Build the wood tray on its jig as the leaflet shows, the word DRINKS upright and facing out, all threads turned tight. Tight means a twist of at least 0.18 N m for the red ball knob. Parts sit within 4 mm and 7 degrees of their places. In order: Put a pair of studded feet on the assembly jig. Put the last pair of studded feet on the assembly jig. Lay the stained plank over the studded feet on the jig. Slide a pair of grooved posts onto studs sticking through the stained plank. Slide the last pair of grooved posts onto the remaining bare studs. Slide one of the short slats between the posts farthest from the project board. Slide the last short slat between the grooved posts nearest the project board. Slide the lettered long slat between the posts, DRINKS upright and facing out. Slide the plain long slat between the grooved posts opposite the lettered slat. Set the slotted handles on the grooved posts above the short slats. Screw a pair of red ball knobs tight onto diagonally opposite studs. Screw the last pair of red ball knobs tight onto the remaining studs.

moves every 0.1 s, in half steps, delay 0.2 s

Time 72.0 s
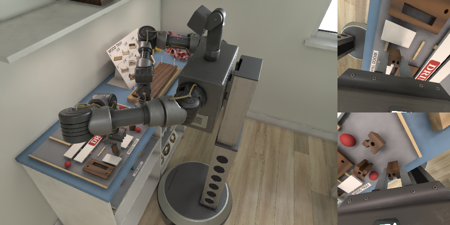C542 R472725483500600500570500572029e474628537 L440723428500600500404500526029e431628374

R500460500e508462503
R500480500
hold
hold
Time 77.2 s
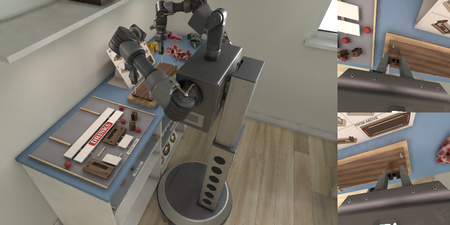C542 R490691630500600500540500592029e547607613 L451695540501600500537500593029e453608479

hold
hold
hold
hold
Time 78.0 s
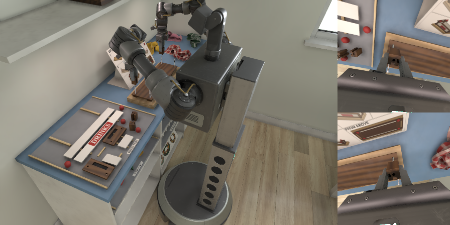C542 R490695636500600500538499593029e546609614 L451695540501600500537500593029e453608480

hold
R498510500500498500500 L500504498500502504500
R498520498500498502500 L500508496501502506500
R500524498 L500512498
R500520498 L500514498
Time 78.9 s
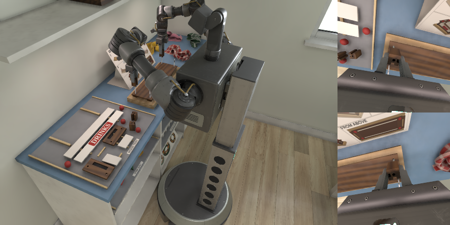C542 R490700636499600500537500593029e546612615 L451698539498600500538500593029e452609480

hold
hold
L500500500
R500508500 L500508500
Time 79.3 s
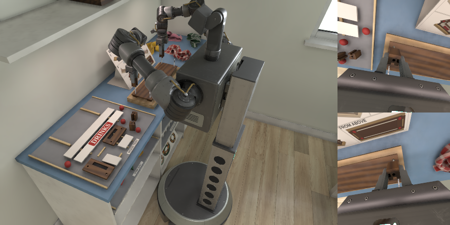C542 R490701636499600500537500593029e546613615 L451699539498600501538500593029e452610480

R500522500 L500522500e500510504
R500538500 L500538500e497520506
R500546500e497536508 L500548500e495528508
R500546500e499542510 L500546500
R500542500e497530506 L500540500
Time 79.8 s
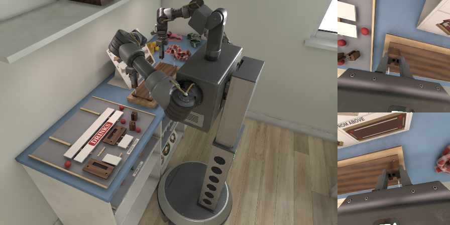C542 R490705636499600500537500593029e545615616 L451703539498600500538500593029e452612480

R500532498e496516502 L500532500
R500522498e498512502 L500524498
R500512498 L500514498
hold
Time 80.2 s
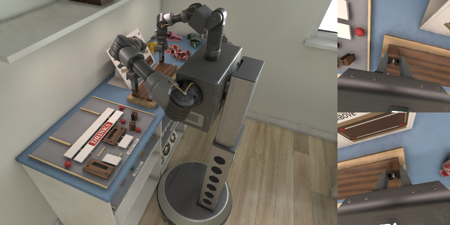C542 R490714636499600500537500593029e545621617 L451712540498600500538500593029e451618482

R500500500500500500515 L500500498500500500515
L500500498
hold
L500500500
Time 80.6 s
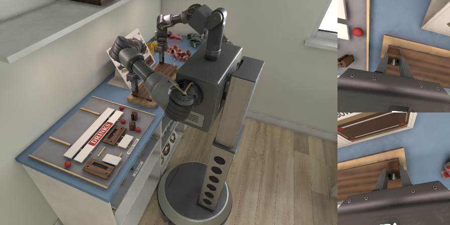C542 R490715636499600500537500593032e544623617 L451714539498600501538500593029e451619482

hold
hold
R500478498 L500476498
R501454494 L501452494
R496430476 L501434470500496500500
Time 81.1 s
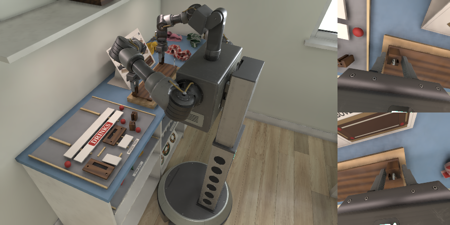C542 R490716636499600500537500593044e544623617 L451714539498600501538500593044e451619482

R492426449500498500500 L503436440500492500500
R487444421500496500500 L502462412500488500500
R482472402 L503492394500486498500
R481490394500496498500 L504512388500486498500e441494415
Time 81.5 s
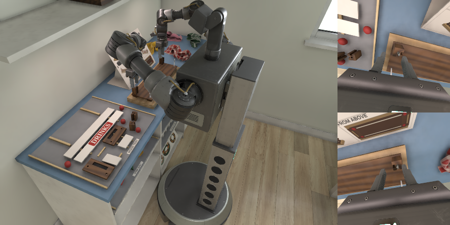C542 R490704631499600500537500593044e547616616 L452703534498600500535500594044e448610475

R479496392498496498500 L504518388498486498500e447498415
R481498392498496500500e469486485 L504518386498484498500e453502418
R484496390498496500500 L506516386498484498500e455506416
R484496388498496500500 L506516386498486498500e461506416
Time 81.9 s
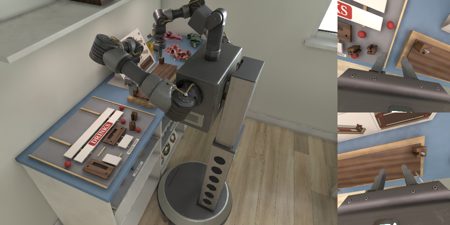C542 R486700613499600501534499594044e544613615 L452702514498600501527500596044e436608458

R482496388498496500500 L504518386498486498500e467508417
R479496392500496500500e443474463 L504518388498486498500
R481496392500496500500e438468454 L505518396498486498500
R481496392498496500500e438478454 L505526422498488498500
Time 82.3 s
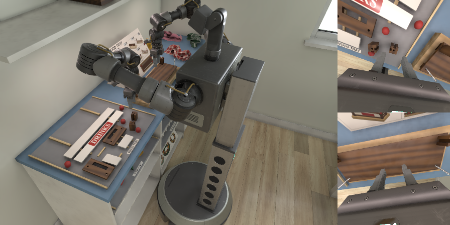C542 R482699587499600500531500595044e536610610 L453706488499600500515500599044e428609440

R482496390498496500500e436490452 L502532454498490500500
R483498392498496500500e434492448 L500522482
R483498394498496500500 L500508496500498500500
R481496392498496500500
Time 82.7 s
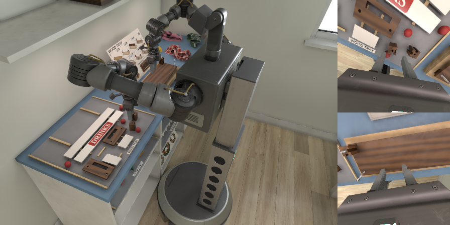C542 R479698565500600501529499596044e522605600 L454712471500600500506500600044e424613428

R481496392500496498500
R483496392500496500500
R483496396498496500500
R487496417498496500500e459494436
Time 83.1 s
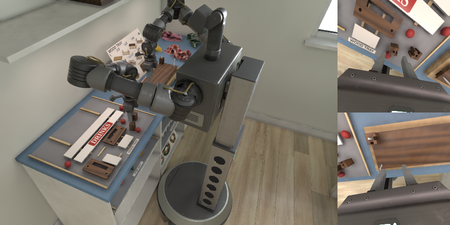C542 R475697542500600500526500597044e508604587 L454713471500600500505500600044e423614427

R491498441e472492451 L500500502
R495498469
hold
hold
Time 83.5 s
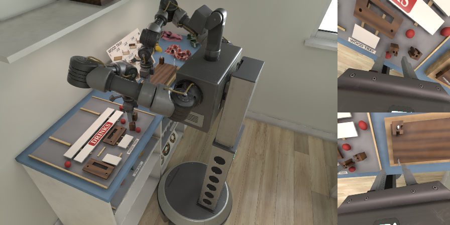C542 R472697525500600500524500597044e499603574 L454713471500600500505500600044e423614427

hold
R502500500
hold
hold
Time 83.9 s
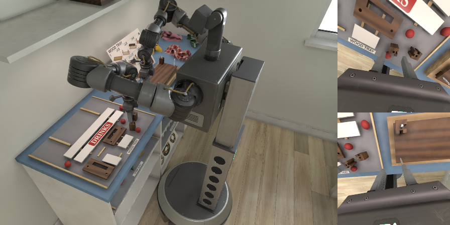C542 R472697523500600500524500597044e499603573 L454713471500600500505500600044e423614427

hold
hold
L502520500
L502542498
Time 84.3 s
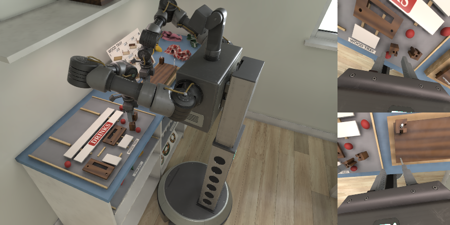C542 R472697523500600500524500597044e499603573 L454713471500600500505500600044e423614427

L500558498
L500560498
L500550500
R500500500 L502534500500500500500
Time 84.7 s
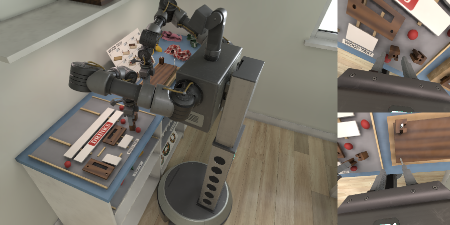C542 R472697523500600500524500597044e499603573 L454722471500600500505500600044e422621429

L502516500
hold
L500500500
L500500500500500500460
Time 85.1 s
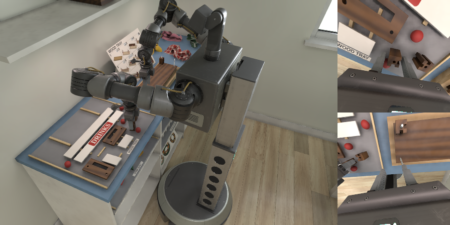C542 R472697523500600500524500597044e499603573 L454728471500600500505500600044e421628430

L500500500500500500460
L500500500500500500460
hold
L500500500500500500470
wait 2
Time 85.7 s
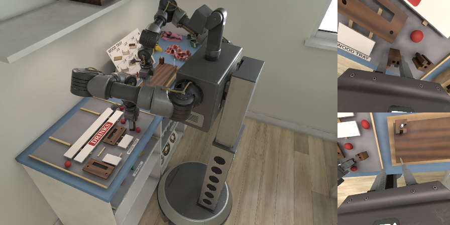C542 R472697523500600500524500597044e499603573 L454728471500600500505500600029e421628430

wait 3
R495486490 L497478494
R488476475 L489456483
R474496448 L468448457e500450434
R460528424 L450452431
R452546409 L437454418
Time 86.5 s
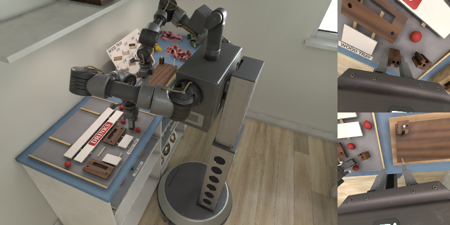C542 R471694521500600500524500597044e498601571 L453723469500600500505500600029e421624428

R450548407 L433456414
R454548410 L435456416
R459548418 L443460423e526478392
R471546441 L459486444
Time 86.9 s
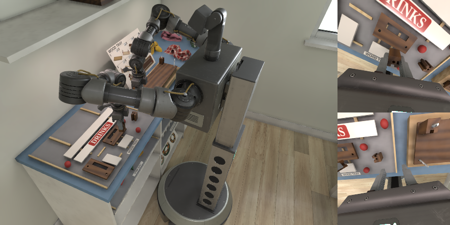C542 R462702504501600500524500597044e488608554 L441714454500600500506500600029e422616403

R483542468 L475514468
R493528491 L489520487
hold
hold
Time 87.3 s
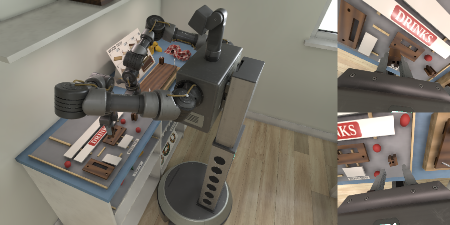C542 R455711491501600500524500597044e483617540 L432710441500600500506500600029e426615387

hold
R500498498
hold
hold
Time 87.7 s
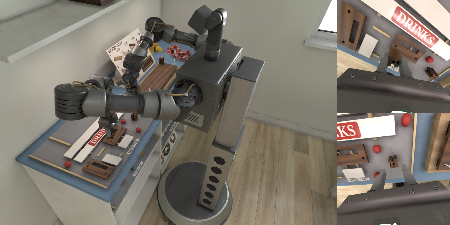C542 R455713491500600500524500597044e483618540 L432711441500600500506500600029e426616387

hold
hold
hold
L500500500
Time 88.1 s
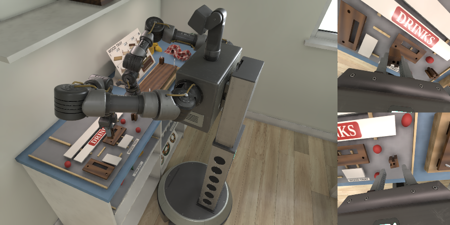C542 R455713491500600500524500597044e483618540 L432712441500600500505500600029e426616387

R500512500500498500500
R500532502
R502550502
R502558500
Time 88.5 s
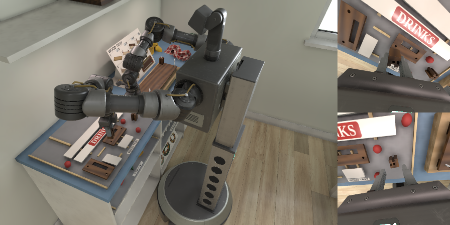C542 R455713491500600500524500597044e483618540 L432712441500600500505500600029e426616387

R500554500e493536489
R500542500e495526490
R502526500
hold
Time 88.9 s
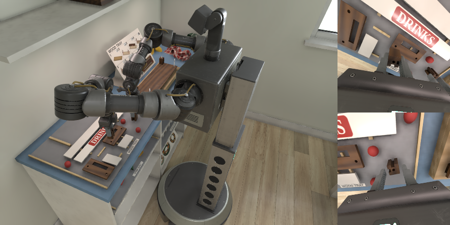C542 R455724491500600500523500597044e481626538 L432712441500600500505500600029e426616387

R500502502
hold
R500500500500500500460
R500500500500500500460
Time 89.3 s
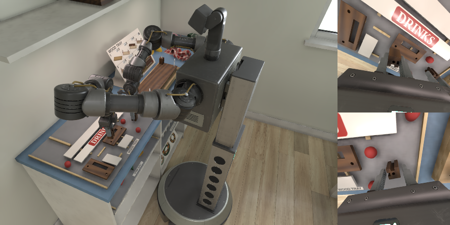C542 R455728491500600500523500597044e481628538 L432712441500600500505500600029e425616387

R500498500500500500460
R500498500500500500470
hold
hold
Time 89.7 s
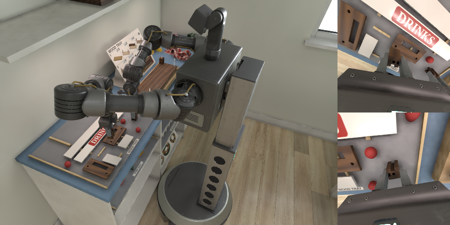C542 R455728491500600500523500597029e481628538 L432712441500600500505500600029e425616387

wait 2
R502476500
R502448500
R500416502
R502398502 L502496502
R505388508 L505480508500496500500
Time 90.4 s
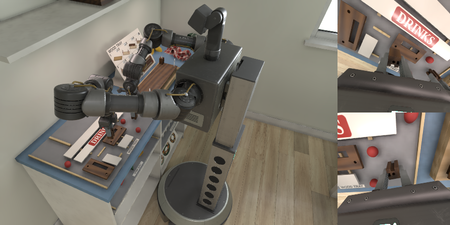C542 R455723491500600500523500597029e481624539 L432712441500600500505500600029e425616387

R510392521 L510462521500492500500
R522412550e534430549 L526462552500480500500
R535440577500502498500 L543472584500468500500
R542468598500504498500 L549480603498462500500
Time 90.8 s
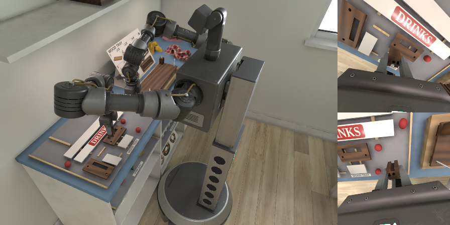C542 R456701493500600500523500597029e485609543 L433708443500600500503500600029e426613388

R545488608 L551482605498462500500e497472620
R547498606500504500500 L551482603500462500500e506474617
R547498605 L551482601502460500500e512478612
R547496603500504500500 L552482597502460500500e519482608
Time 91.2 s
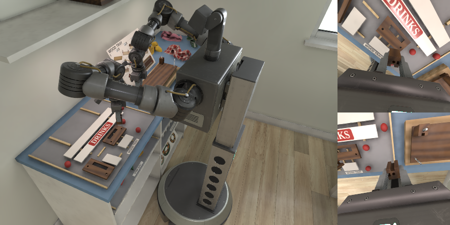C542 R464692511500600500525500597029e493602561 L442703462500600499478501598029e424608410

R547498603500504498500 L550482599500462500500e525484607
R547498606 L549482603500462498500e529488603
R547500606502502498500 L551482601500460498500
R547498605502504500500 L551482601502460500500
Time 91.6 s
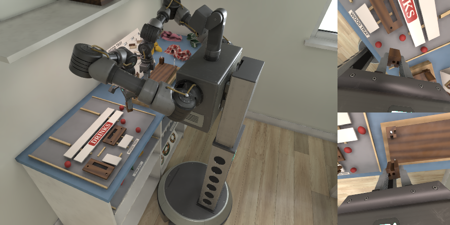C542 R473692533500600500527500596029e505601581 L452699482500600499452500588029e428604433

R547498605500504500500 L552482599502462500500
R547496605500504500500e590504568 L552482599502462500500
R549498605e589500556 L550482599500462500500
R547498605502504498500e591486544 L549482601500462500500
